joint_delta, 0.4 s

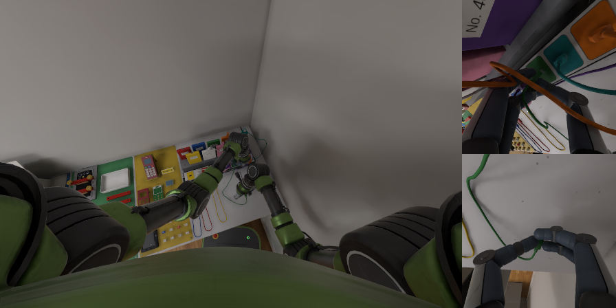R joints -22 -8 94 35 -96 76, 346 -59 42, 4 -6 -100, 60 -80 7, 0, tips 0 -10 128, 12 2 129, -12 11 131. L joints -28 20 63 20 -85 91, 517 3 56, 11 33 -94, -42 -84 -34, 0, tips 0 1 139, 12 -13 148, -12 10 139. Torso joints 816. Base. Head 3 62. Camera 95 3 953, 47 2 -88, 5 -100 0

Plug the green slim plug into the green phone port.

R500500500500499500500t500502499i500500500m500497498 L477560395453493531500t500478484i500534481m500514490 B500500500 E500500
